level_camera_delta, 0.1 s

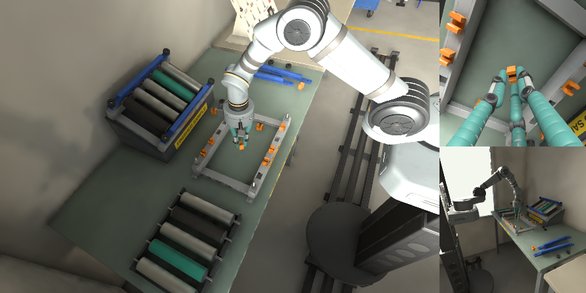R 9 731 558, 1 100 0, -71 0 -70, 19. Base. Camera 799, -8 80 60, 100 10 0

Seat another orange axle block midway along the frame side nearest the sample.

R467482531501532501493
